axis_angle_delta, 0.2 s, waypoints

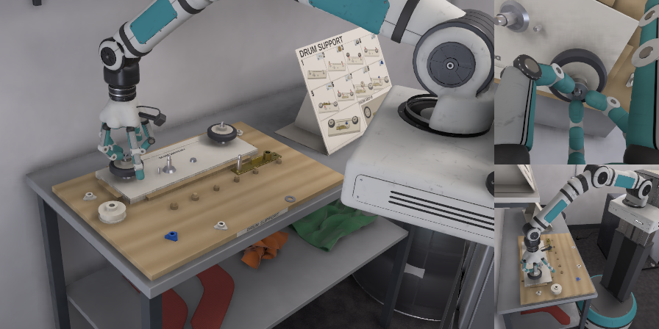R 729 -73 83, -1 1 -100, 83 55 -1, 19, tips 0 -17 133, 99 -32 141, 12 13 133, -11 14 133, -94 -31 143. Base. Camera 43 900 748, 32 -81 -50, -91 -40 7

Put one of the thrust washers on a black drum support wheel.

position: 0.0 0.0 -0.6; gripper: 0.4; thumb: 0.0 0.5 -0.3; index: 0.2 -0.1 -0.2; middle: -0.4 -0.4 -0.4; ring: 0.2 -0.4 -0.3; little: -0.1 0.0 0.0
base: 0.0 0.0 0.0
